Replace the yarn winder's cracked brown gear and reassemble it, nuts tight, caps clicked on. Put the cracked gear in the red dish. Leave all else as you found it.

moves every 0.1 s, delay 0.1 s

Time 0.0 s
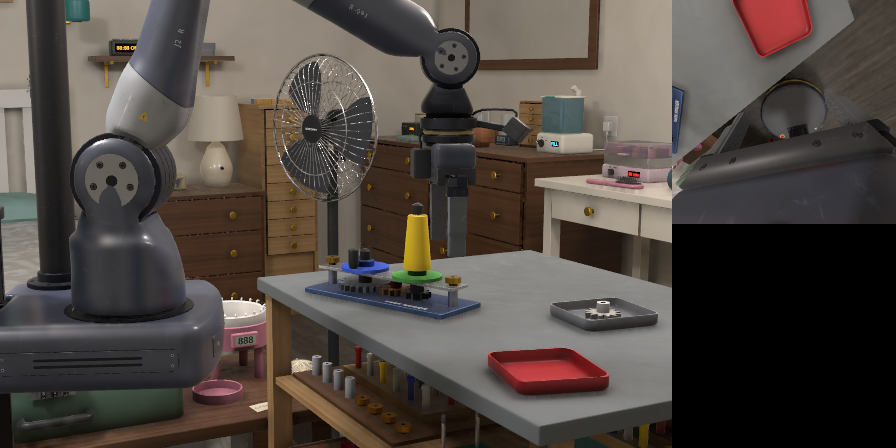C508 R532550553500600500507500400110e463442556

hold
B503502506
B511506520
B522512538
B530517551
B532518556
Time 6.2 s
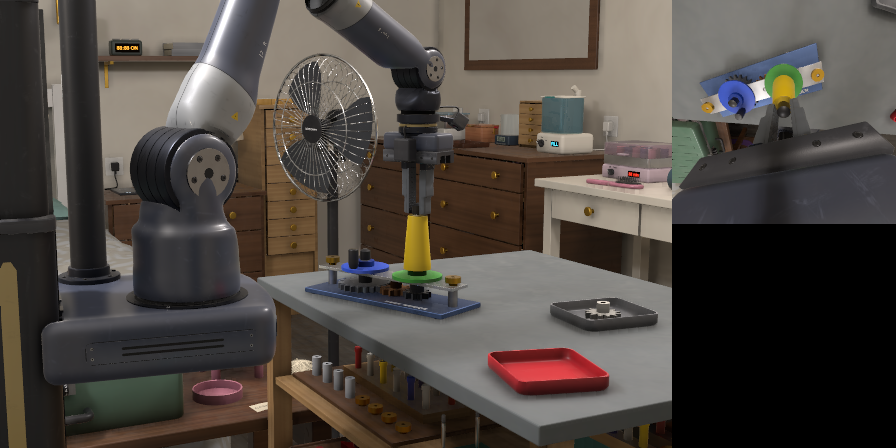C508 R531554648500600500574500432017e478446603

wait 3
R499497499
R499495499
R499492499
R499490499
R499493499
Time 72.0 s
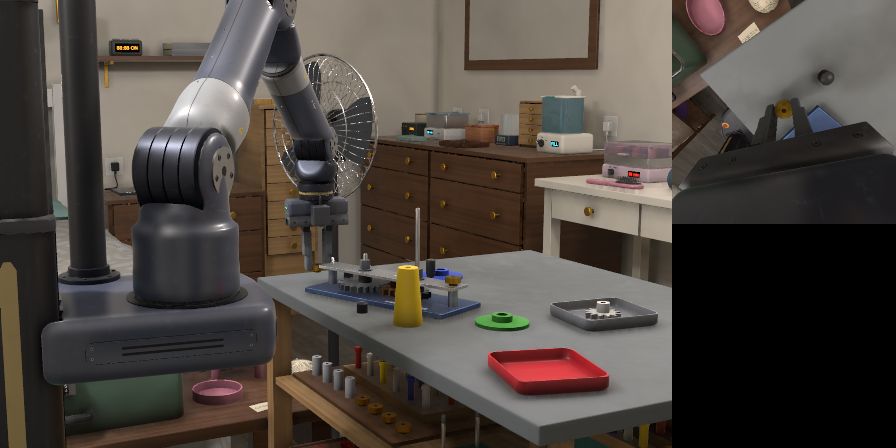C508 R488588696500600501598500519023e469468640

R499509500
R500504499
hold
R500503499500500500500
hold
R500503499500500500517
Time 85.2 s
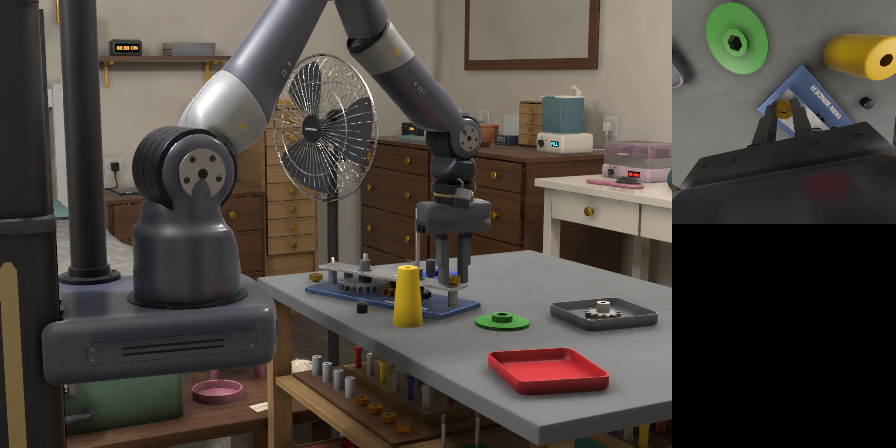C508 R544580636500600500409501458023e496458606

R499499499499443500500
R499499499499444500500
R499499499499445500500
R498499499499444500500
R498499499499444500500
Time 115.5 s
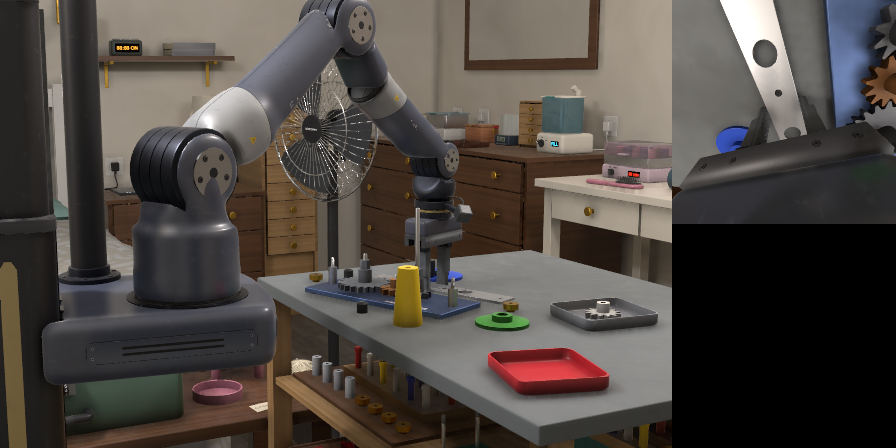C508 R541593679500600500433500426043e498478632

hold
R499500499
R499499499500500500519
hold
hold
R500499499
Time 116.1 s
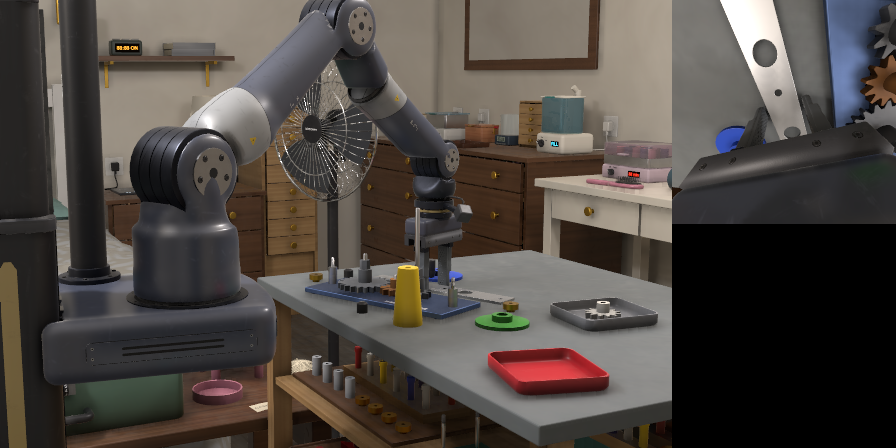C508 R541593679499600500433499426056e498478632

hold
hold
R500491499
R499484498501498500468
R494480494503486503500
R489479488504473506500
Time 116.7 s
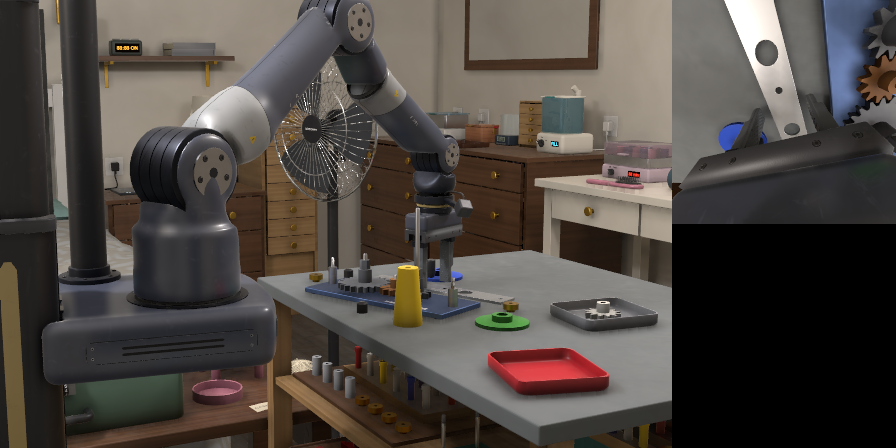C508 R541590679500600500434500425060e497476631

R486481484504464509500
R484484482504461510500
R483487481502460511500
R483488480501460512500
R483490479499460512500
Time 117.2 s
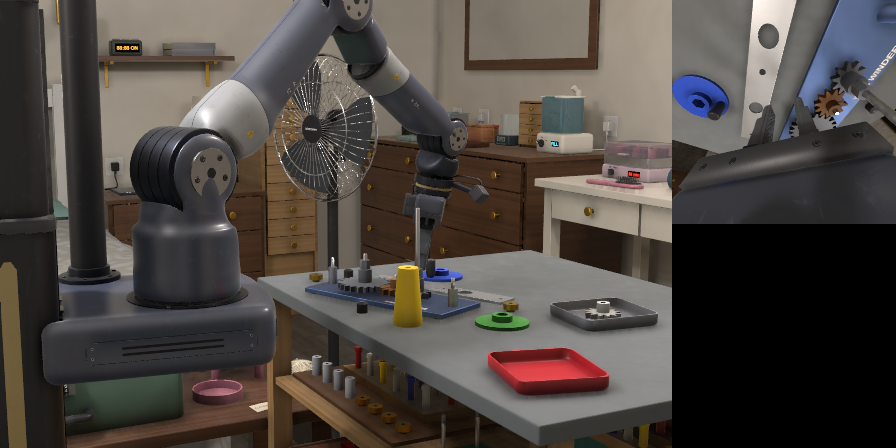C508 R533580671482598501492500400030e497469624

R483491477497460511500
R483494476495460510500
R484496476494461509500
R488501481495471507500
R492505487497483504500
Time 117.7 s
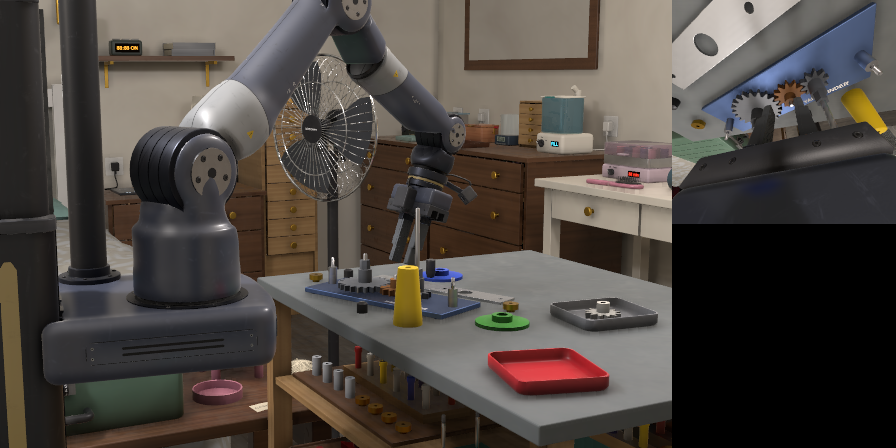C508 R524577659470592476562500421030e496469625

R496505492499492501500
hold
R500499499500500500500
hold
hold
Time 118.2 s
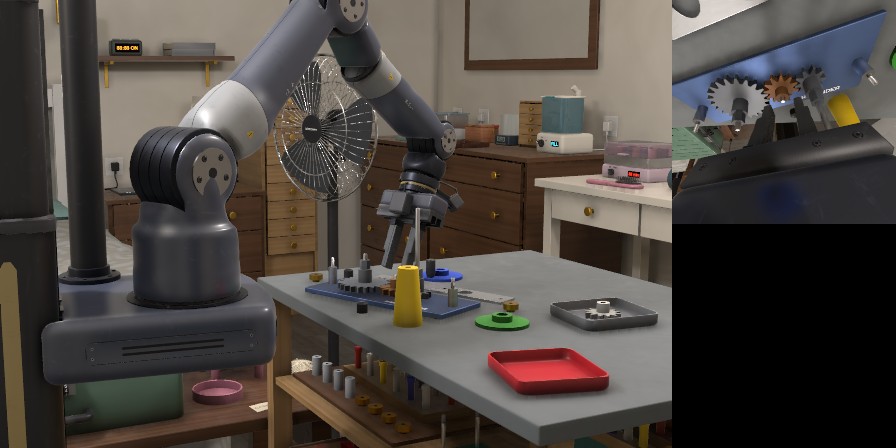C508 R522579656472591469574500433030e495470627

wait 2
R500507499
R499514499
R499515499
R499512499
R500506499500500500500
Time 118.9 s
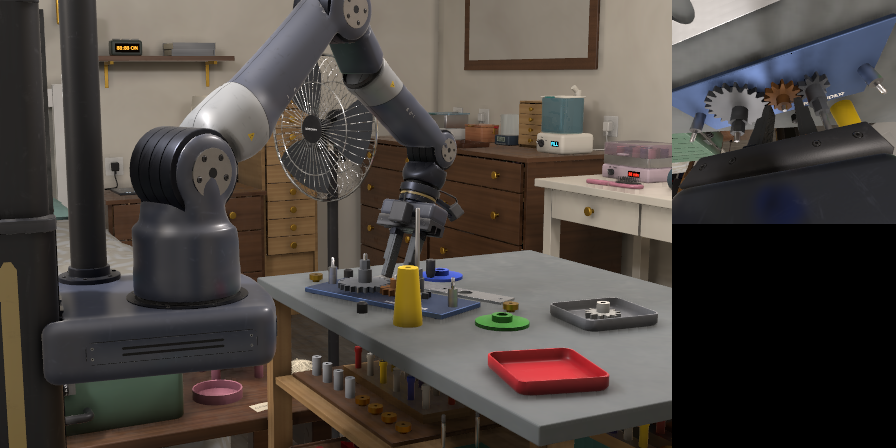C508 R522583656471591469574500432030e496473628

hold
hold
R499500499500500500470
hold
R500499499
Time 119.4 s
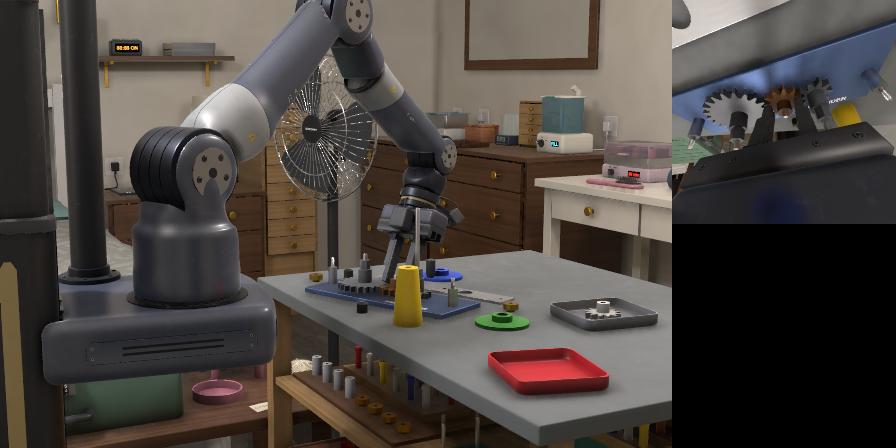C508 R522585656471591469574500432026e497474629

hold
hold
hold
R499492499
R499483499
R500474499
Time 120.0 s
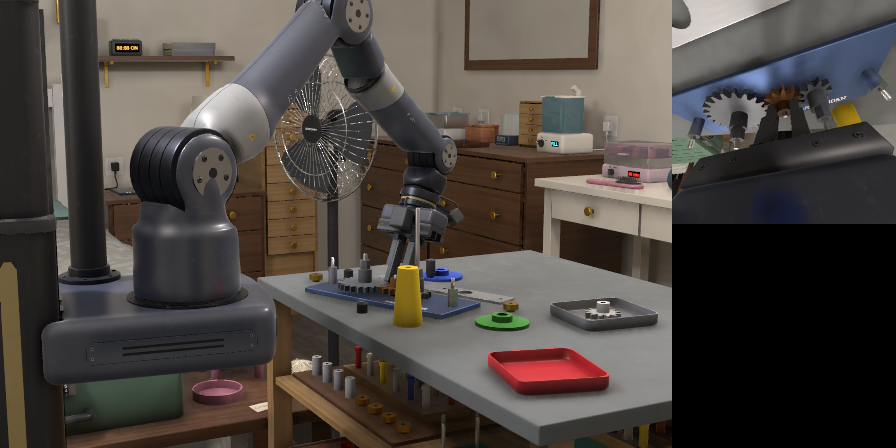C508 R522584656471590469574500432018e497473628

R500467499
R499461498
R499459498
R497466497
R494476493500500500500
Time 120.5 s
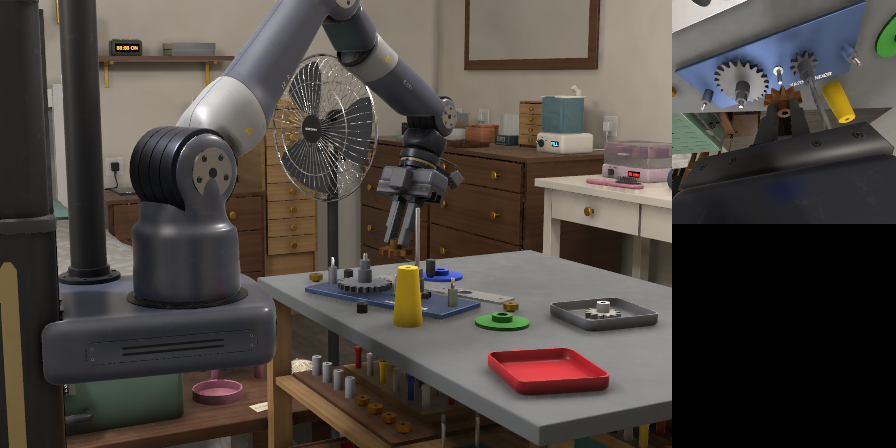C508 R522566656471591469574500433018e491464623

R491483478
R491486462
R497491448
R504496440
R510500437500501500500
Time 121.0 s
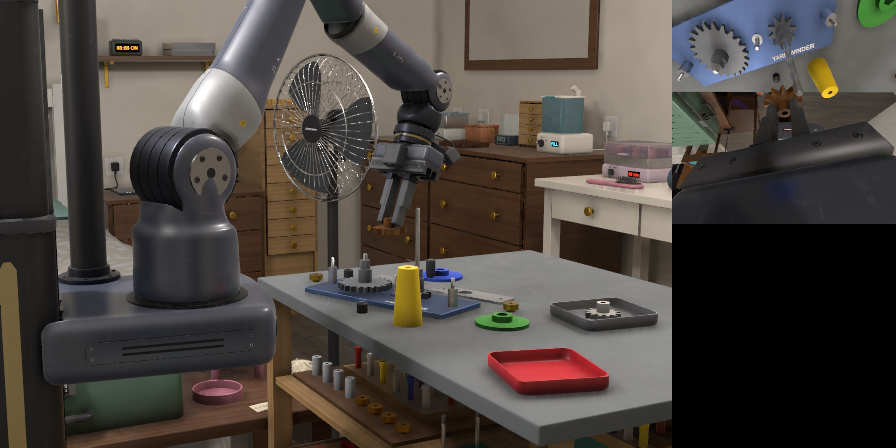C508 R519557641472591469574500432018e486454612

R514502438
R517505439
R520506439499500500500
R521507441
R523509441
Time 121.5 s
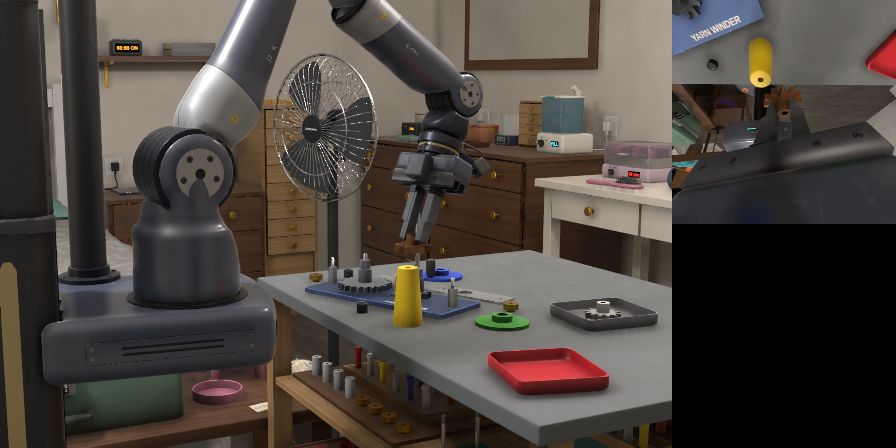C508 R527559608471591470573501431018e488449596

R525510442
R525511443
R527513444499501499500
R530514445
R532515448
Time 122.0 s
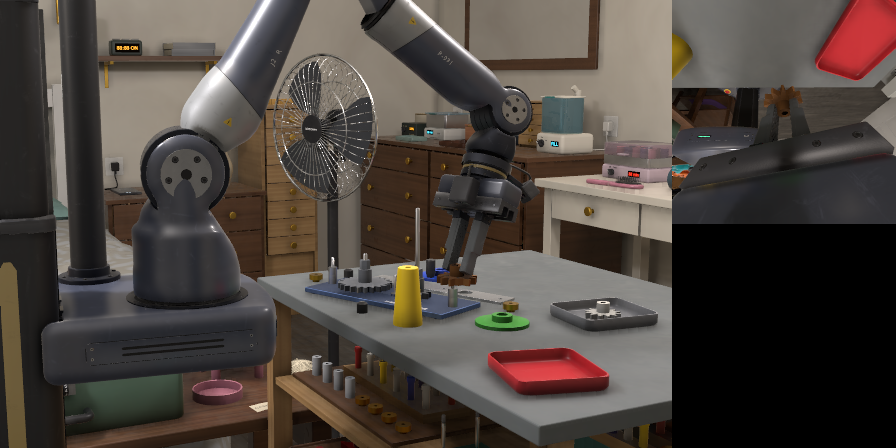C508 R540565577471591470572501431018e497452584

R533517451
R535520458
R535521467
R528518482
R519513494
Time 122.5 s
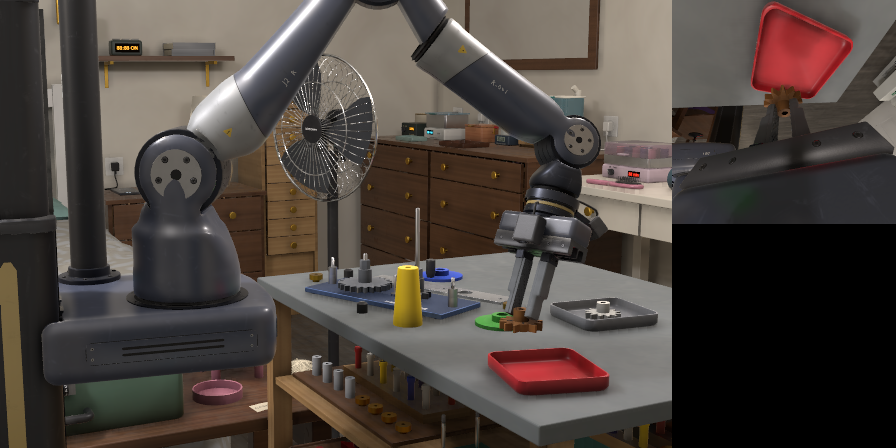C508 R557574553470591470572501430018e512464572

R510506500
R503501501
hold
hold
hold
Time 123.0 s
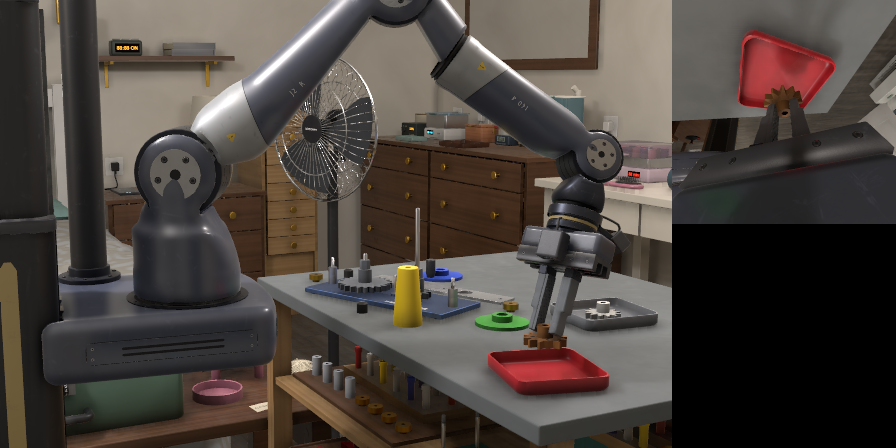C508 R563578551471591470572500431018e516469572

hold
hold
hold
hold
hold
R499500501
hold
R499499500
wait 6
R500509498
R500519496
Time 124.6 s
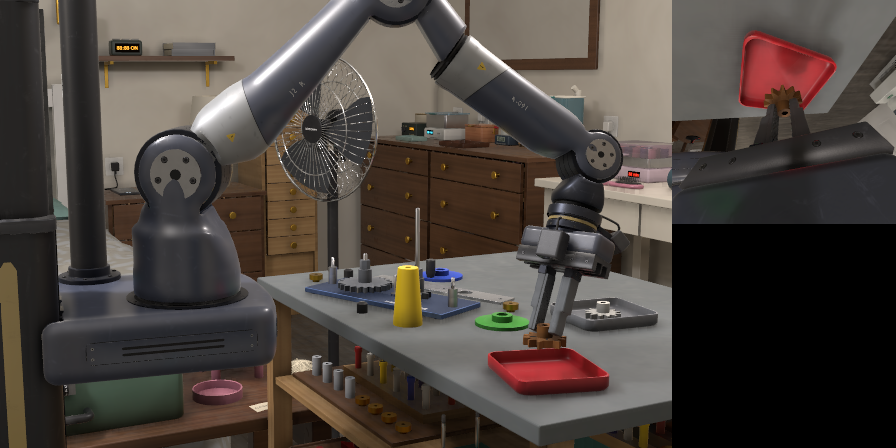C508 R563578551471591470572500431018e516469572

R500521496
R500516498
R499513500
R499509500
R499504500
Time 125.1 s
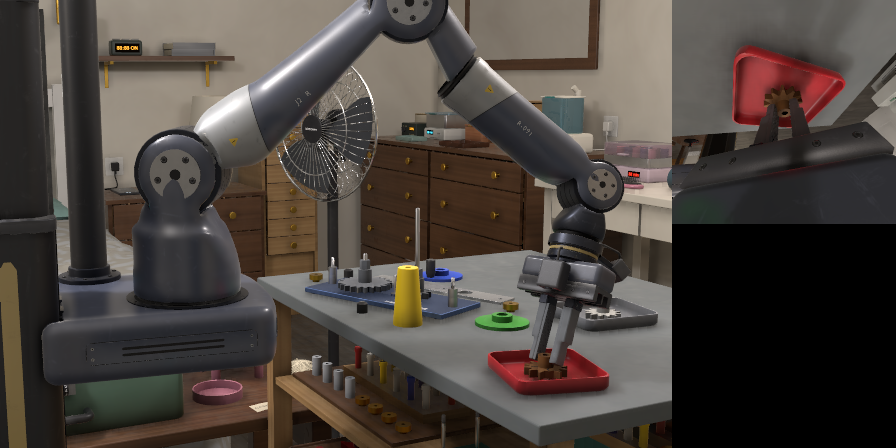C508 R563588550471591470572500431018e520474571

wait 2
R499501500
R499500500500501500511
hold
R499499499
hold
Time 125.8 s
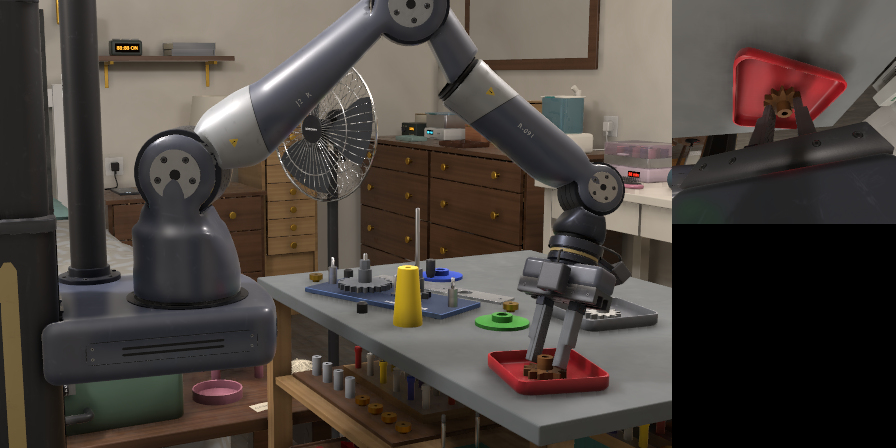C508 R563588550470591470572500430029e521475571

hold
hold
R499492500
R500484501500499500500
R503477507500498500500
R507473515500495500500
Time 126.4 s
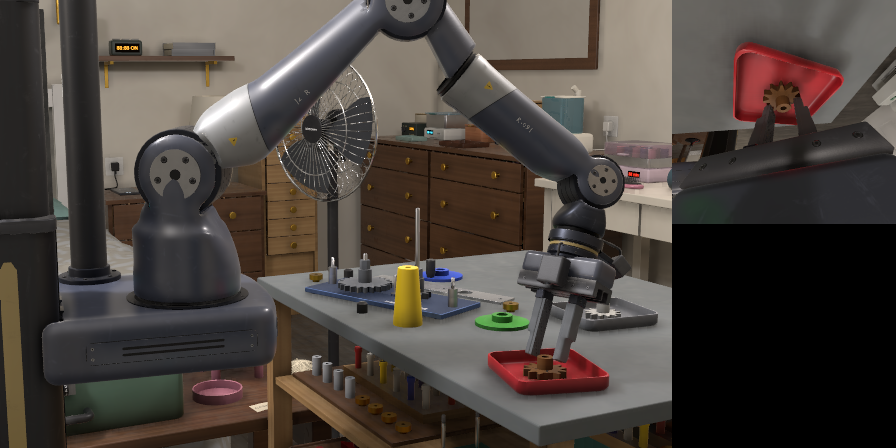C508 R563585550471591470572500431029e519473571

R514475530500485500500
R521479543500476500500
R526484551500471500500
R527489552500470500500
R527492553500469500500
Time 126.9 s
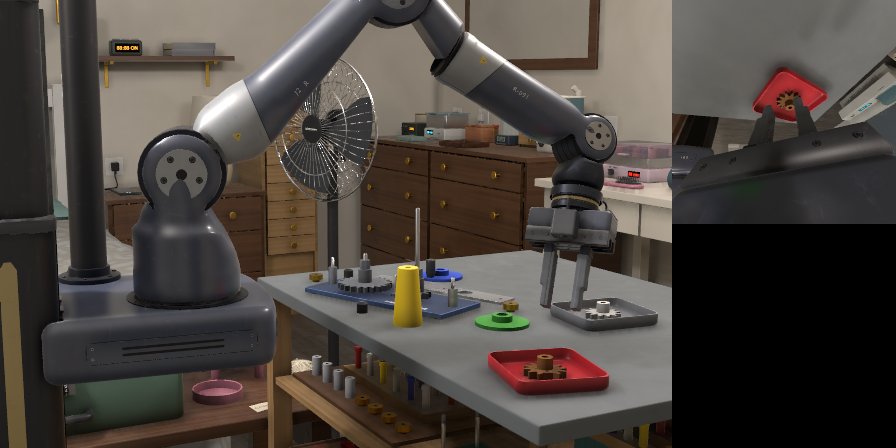C508 R572573569482591462590500457029e516469583

R527494553500469500500
R528496555500469499500
R528499554501469499500
R528501556501468500500
R528504555500470500500
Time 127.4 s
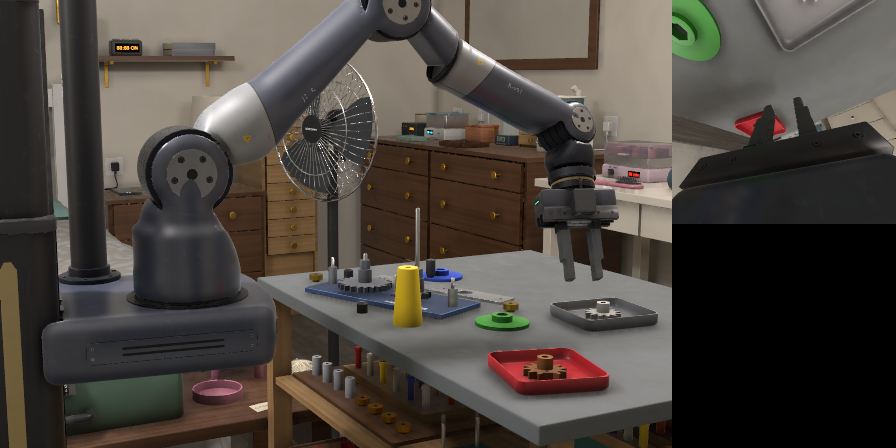C508 R588571598506591458599500515029e516473599

R524508549500474499500
R520512541501479499500
R514513527501488500500
R507513513500496500500
R502507504
